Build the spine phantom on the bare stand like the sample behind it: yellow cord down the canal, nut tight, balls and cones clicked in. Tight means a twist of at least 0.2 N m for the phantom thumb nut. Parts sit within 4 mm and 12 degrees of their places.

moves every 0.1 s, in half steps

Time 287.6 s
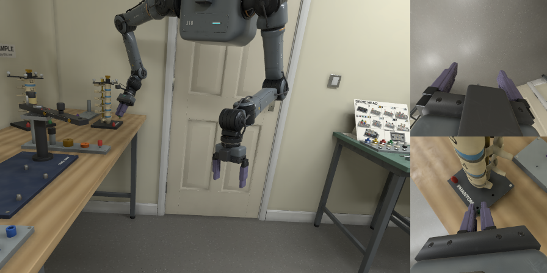C517 R382586595475582449410500544014e385458612 L531595436509599494421511560094e577517511

R500500502
hold
hold
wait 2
R502502488
R503504477
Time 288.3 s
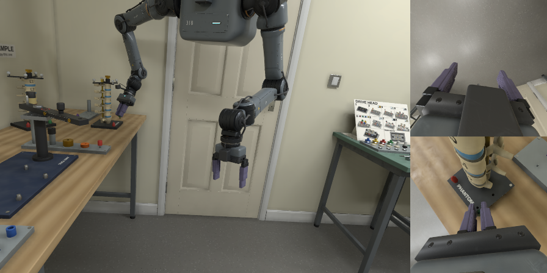C517 R382586594475582449410500544014e385458612 L531595436509599494421511560094e577517511

R499504478
R496504486
R497506494
R500508498
R500506500
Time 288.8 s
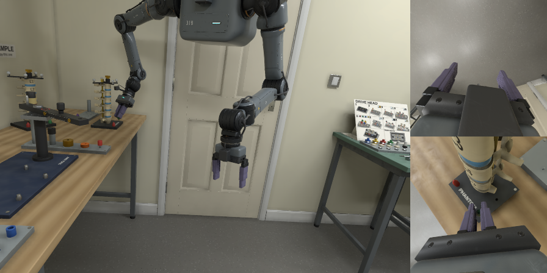C517 R382587590475583449410500544014e385458612 L531595436509599494421511560094e577517511

hold
R500500500
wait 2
R500502500
R500506500
R500508500
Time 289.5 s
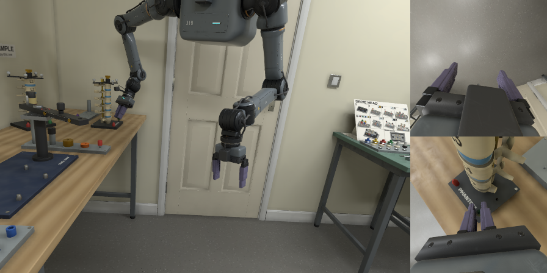C517 R382588590475582449410500544014e385459612 L531595436509599494421511560094e577517511

R500508500
hold
R500502500
hold
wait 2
R500514500
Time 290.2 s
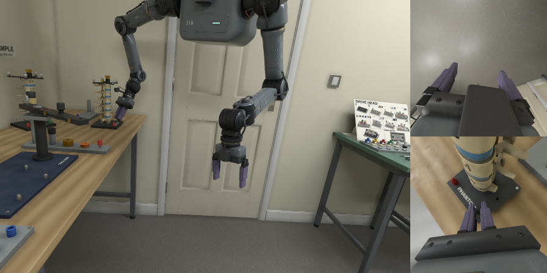C517 R382589590475583449410500544014e386460612 L531595436509599494421511560094e577517511

R500524500
R502520500
hold
R502508500
R502502500
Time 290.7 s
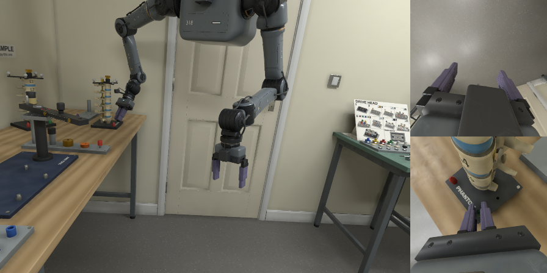C517 R382591591475582449410500544014e386463611 L531595436509599494421511560094e577517511

R502498500
R502494500
hold
hold
R502494500500500500511
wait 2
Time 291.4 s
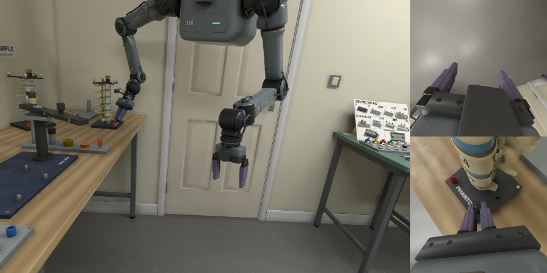C517 R382591590475583450410500544015e386462612 L531595436509599494421511560094e577517511

hold
hold
hold
R500496502
R506478515
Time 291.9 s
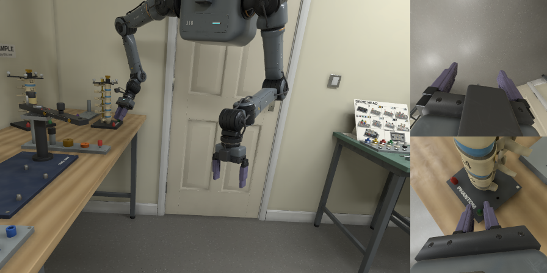C517 R382590591475583449410500544025e386461612 L531595436509599494421511560094e577517511

R509458533500500498500
R489450550503504490500
R460454556505510481503
R430470549508514475500
R413488539510516470500
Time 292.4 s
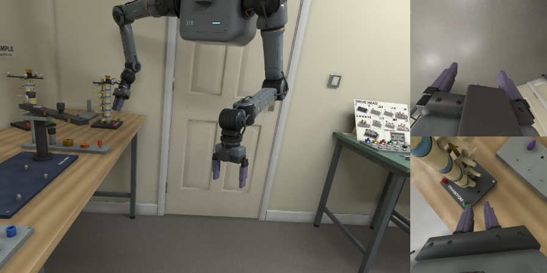C517 R373579604484588455415511551025e383448612 L531595436509599494421511560094e577517511

R407494528512516470500
R412494519512516472500
R428496509509514476500
R448498504506510483500
R474500500
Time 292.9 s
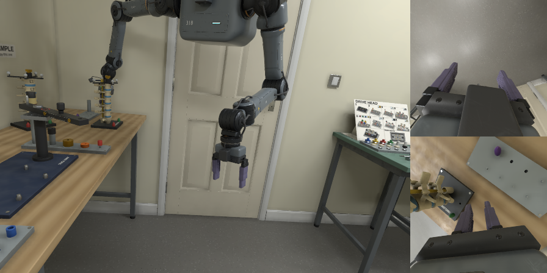C517 R353578607499593463426524563028e381444610 L531595436509599494421511560094e577517511

hold
hold
hold
R500498500 L500502500
Re500496500 L500506500e500506500
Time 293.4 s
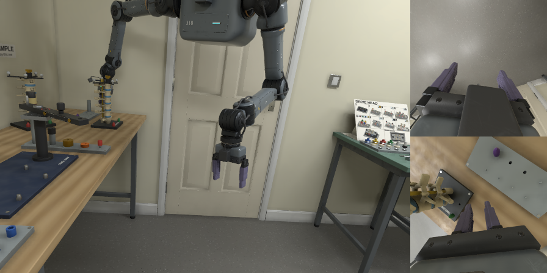C517 R353578607499593463426524563028e381444610 L531595436509599494421511560094e577517511

Re500498500 L500510500e500512500
Re498498500 L500514500e500516500
Re498498500 L500518500e500520500
Re500498500 L500522500e500524500
Re500498500 L500526500e500526500
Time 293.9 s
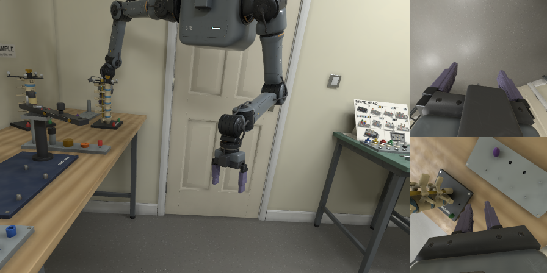C517 R353578607499593463426524563028e381444610 L531600436509599494421511560094e577522511

R500498500e500498498 L500530500e500530500
Re500498498 L500532500e500534500
Re502500498 L500534500e500536500
Re502500498 L500536500e500538500
Re504500497 L500540500e500540500
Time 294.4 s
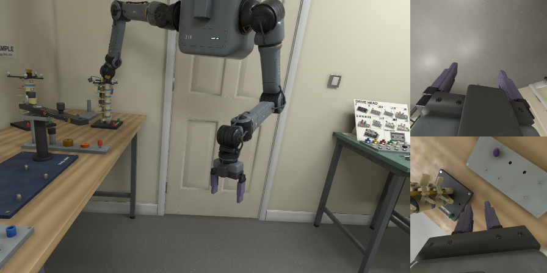C517 R353578607499593463426524563028e381444610 L531610436509599494421511560094e577531511

Re504502497 L500542500e500540500
Re503502495 L500542500e500540500
Re505502495 L500544500e500540500
Re505502495 L500544500e500540498
Re505504493 L500544500e500540498
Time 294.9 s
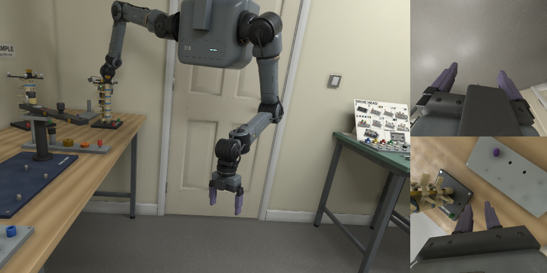C517 R353578607499593463426524563028e382445609 L531622436509599494421511560094e577542511

Re507504493 L500544500e500540500
Re507504493 L500542500e500540500
Re509506493 L498542500e500540500
Re509506493 L500540500e500540500
Re509506493 L500536500e500540500
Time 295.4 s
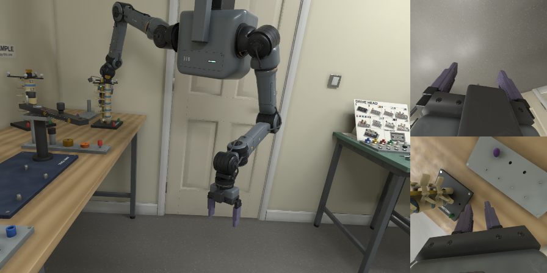C517 R353578607499593463426524563028e384446607 L531634436509599494421511560094e577553511

Re511506492 L500534500e500540502
Re511508492 L500532500e500540502
Re511508492 L500530500e500538502
R500502500e509508493 L500526500e500532502
Re507506495 L500522500e500524500
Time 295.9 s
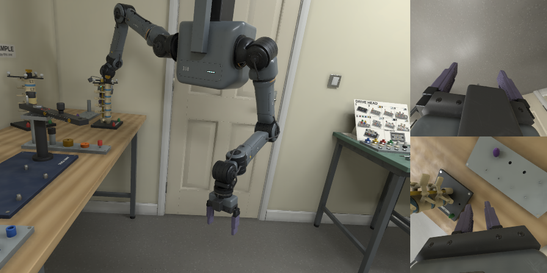C517 R353578607499593463426524563028e387448605 L531642436509599494421511560094e577564511

Re505504495 L500520500e500518500
L500516500e500514500
L500510500e500510500
L500506500
hold
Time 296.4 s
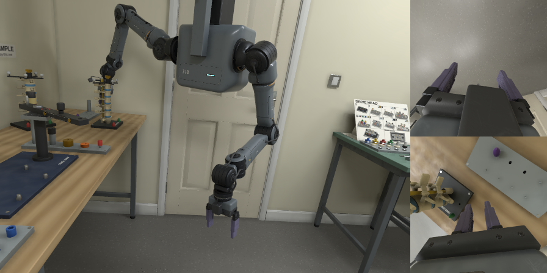C517 R353578607499593463426524563028e388449604 L531645436509599494421511560094e577567511

hold
hold
Re492504489
Re480508475
Re475510467
Re475512467
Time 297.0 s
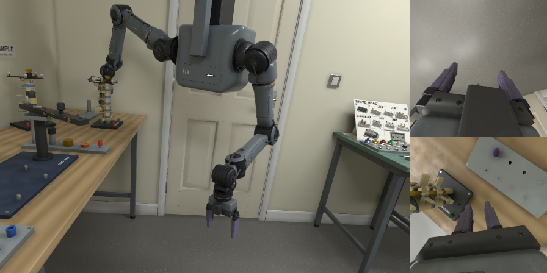C517 R353578607499593463426524562028e384450599 L531645436509599494421511560094e577567511

Re475514469
Re475516469
Re477518469
Re479518469
Re477524469
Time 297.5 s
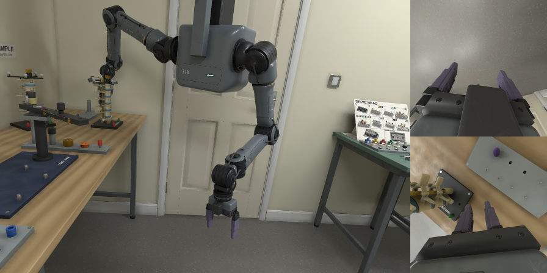C517 R353578607499593463426524563028e378454591 L531645436509599494421511560094e577567511

Re480524471
Re482522472
Re482524472
Re481528470
Re484528474
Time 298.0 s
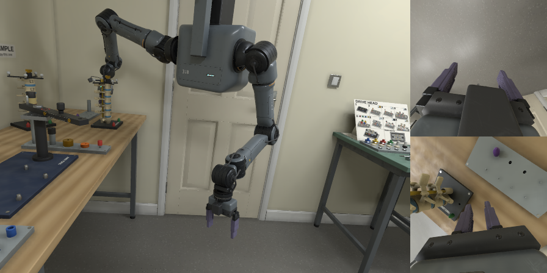C517 R353578607499593463426524563028e373461583 L531645436509599494421511560094e577567511

hold
hold
R500500500500500500500
hold
hold
R479500493503504493500
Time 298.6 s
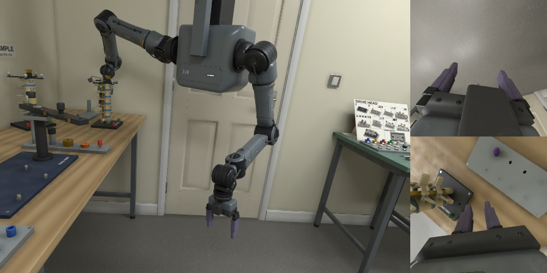C517 R353578607499593463426524563028e371463581 L531645436509599494421511560094e577567511

R458500486504508485500e505490503
R441500480507510481500e503494510
R434500477509512478500
R429498470509514476500
R428500466508514475500
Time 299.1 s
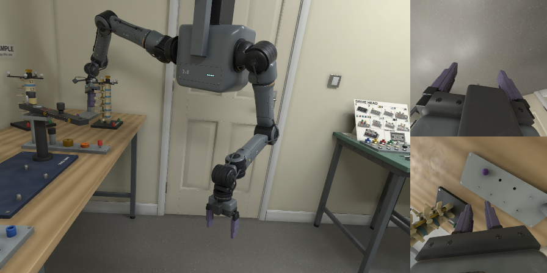C517 R337578602513594468438533571028e372464583 L531645436509599494421511560094e577567511

R434500465509512476500
R442500466507510481500
R455500472506510485500
R469500480506514487500
R482500490514538484500
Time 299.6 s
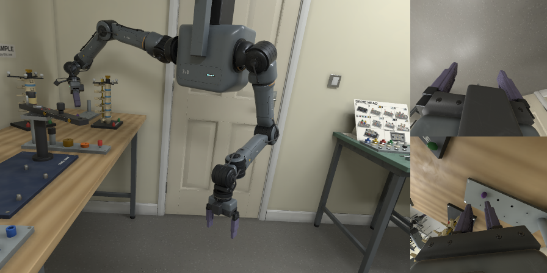C517 R323578594527592472453538580028e371472588 L531645436509599494421511560094e577567511

R493500497521566479500
R500500500523578476500
R502500500525582476500
R502500500525582476500
R498500500525582476500
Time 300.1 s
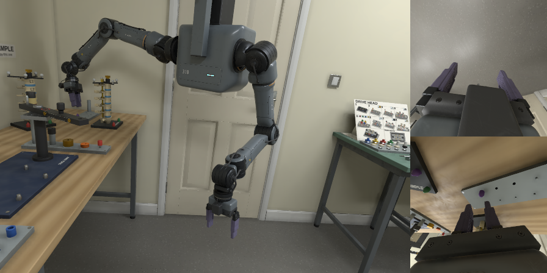C517 R323578593527592472526521594028e373469591 L531645436509599494421511560094e577567511

R500500502525582476500
R500502500523574476500
R500512500514546486500
R500520500
R500514500
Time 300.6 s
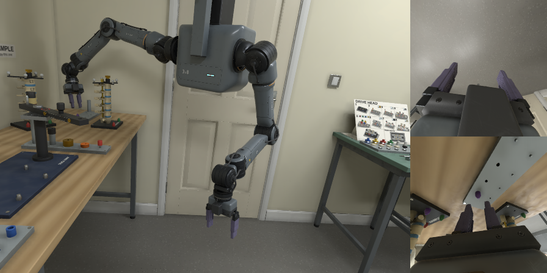C517 R323580593527592472572500569028e374470593 L531645436509599494421511560094e577567511

R500506500
hold
hold
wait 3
R500518500
R500538500
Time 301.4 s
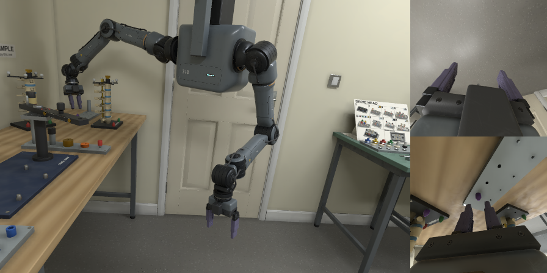C517 R322582593527592472572500570028e373472593 L531645436509599494421511560094e577567511

R504542499
R502536500
R500528500
R500522500
R500512500
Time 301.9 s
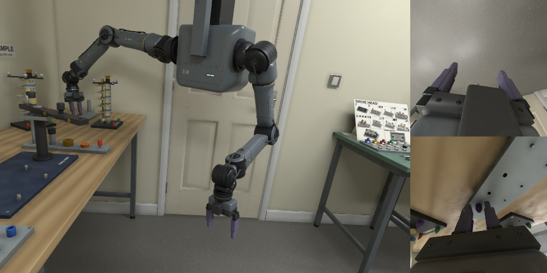C517 R323591593527592472572500570028e372479593 L531645436509599494421511560094e577567511

R500504500
hold
R500500500500500500472
hold
hold
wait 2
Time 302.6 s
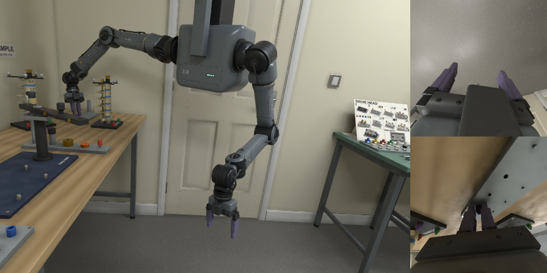C517 R323592593527592472572500570015e372479593 L531645436509599494421511560094e577567511

hold
hold
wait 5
R502476502500502500500
R507452505500506500500
R519442517500516500500e515438508
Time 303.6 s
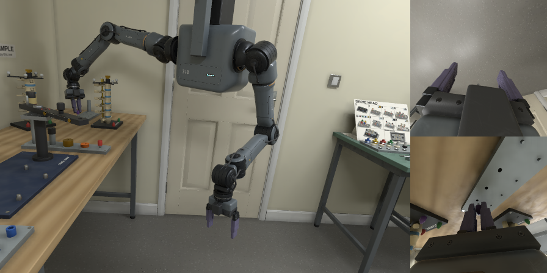C517 R324585594526592471574500567014e373474594 L531645436509599494421511560094e577567511

R535446529500528498500
R547450533500534498500
R553454533500534498500
R557460530500536500500
R562468521500536500500
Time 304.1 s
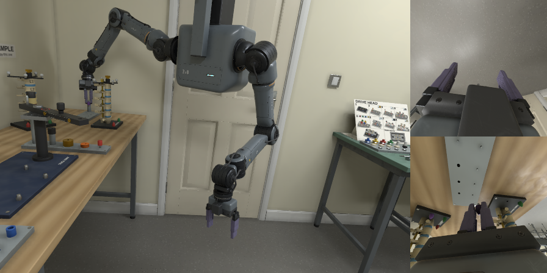C517 R338573602515592465592500539014e382455600 L531645436508599494421510560094e577567511

R566482510500534498500
R569496502500534498500
R567514490498534500500e523472507
R564528480500534500500
R559538475500534498500
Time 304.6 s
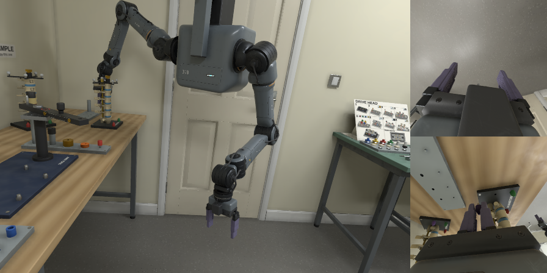C517 R356575600503592461600500507014e390445603 L531645436509599494421511560094e577567511

R554542472500534500500
R552542472500532500500
R547538473500530500500
R537532478500524500500
R526522484500516500500
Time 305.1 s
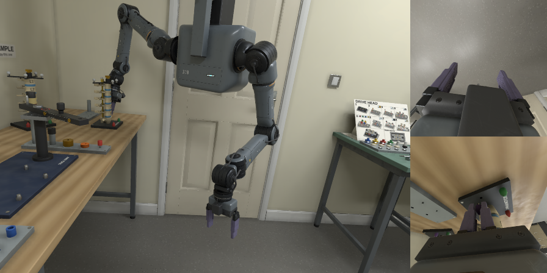C517 R368586593492592462598500480014e391448607 L531645436509599494421511560094e577567511

R513510494500508500500
hold
hold
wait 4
R502504498
R502508498
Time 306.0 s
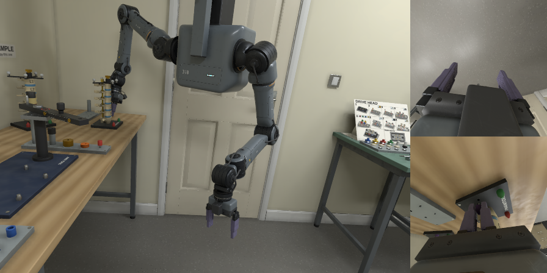C517 R369587593492592462598500478014e391448607 L531645436509599494421511560094e577567511

R502510498
R500510498
R500508498
hold
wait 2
R500502498
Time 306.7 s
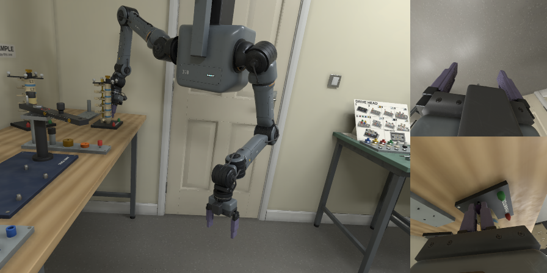C517 R369588593492592462598500478014e390450608 L531645436509599494421511560094e577567511

R500506498
R500508498
R500510498
hold
hold
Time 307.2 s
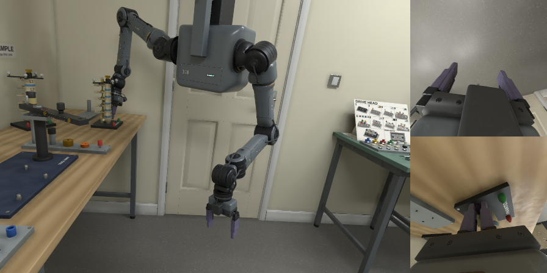C517 R369590593492592462598500478014e389452608 L531645436509599494421511560094e577567511

hold
R500514500
R500526500
R500520498
hold
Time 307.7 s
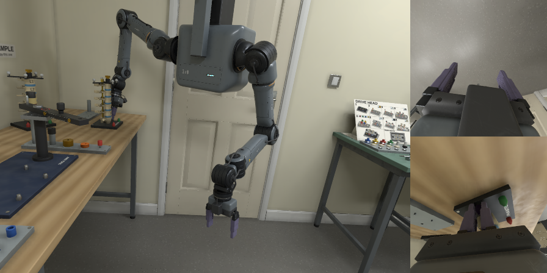C517 R369592593492591460598500479014e389454609 L531645437509599494421510560094e577567511

R500510498502502500500
R500504498
R500500498
R500496498
hold
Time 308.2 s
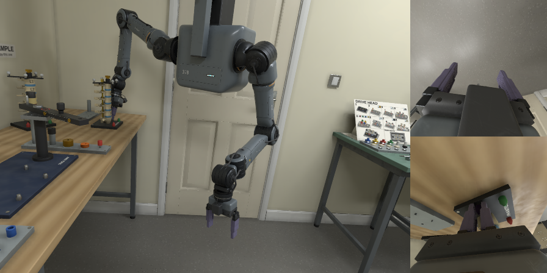C517 R370592593492592462597500478014e389453609 L531645436509599494421511560094e577567511

hold
R500496498500500500511
hold
hold
hold
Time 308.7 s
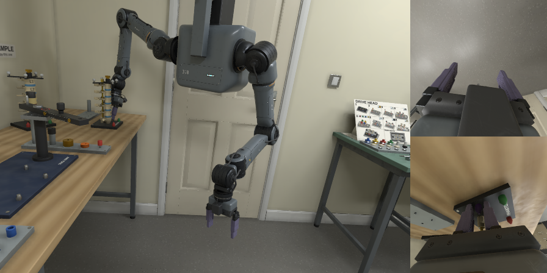C517 R369592593491592462597500478025e389453608 L531645436509599494421511560094e577567511

hold
hold
R503488508
R511466519
R530450524
R556444520
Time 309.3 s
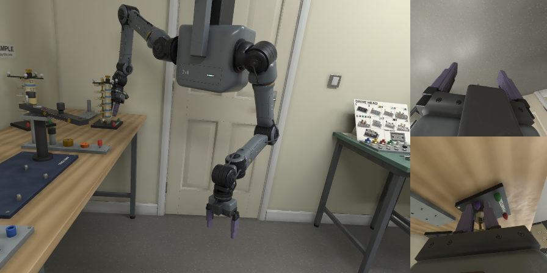C517 R373585596491592462597500478025e392447607 L531645436509599494421511560094e577567511

R577444513
R586448508
R590448507e523456478
R590448507
R586450506
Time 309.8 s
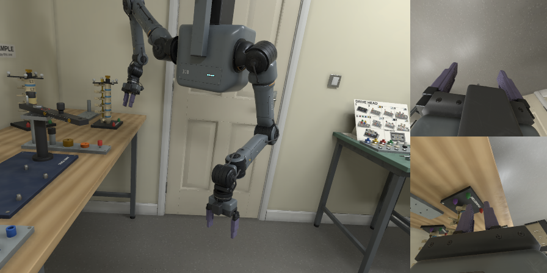C517 R396570599491592462597500478025e399433602 L531645436509599494421511560094e577567511

R579454504e497482466
R569460504e470502458
R553470504e467512466
R533482503e477514481
hold
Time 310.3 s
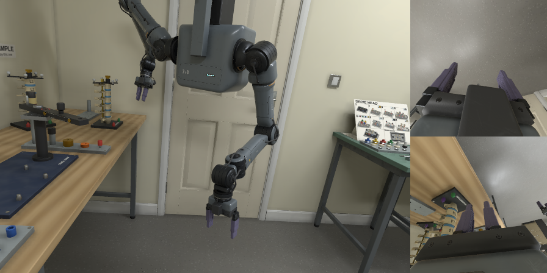C517 R412560600491592462597500478025e395432593 L531645436509599494421511560094e577567511

hold
R500500500
hold
hold
hold
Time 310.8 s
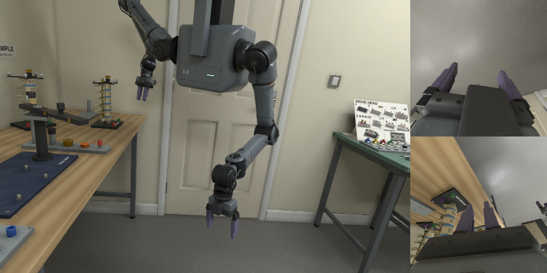C517 R413560600491592462597500478025e395432593 L531645436509599494421511560094e577567511

hold
hold
hold
hold
hold
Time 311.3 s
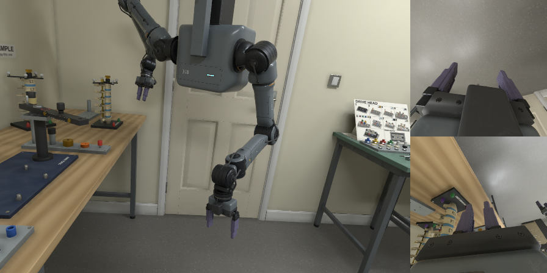C517 R413560600491592462597500478025e395432593 L531645436509599494421511560094e577567511

done
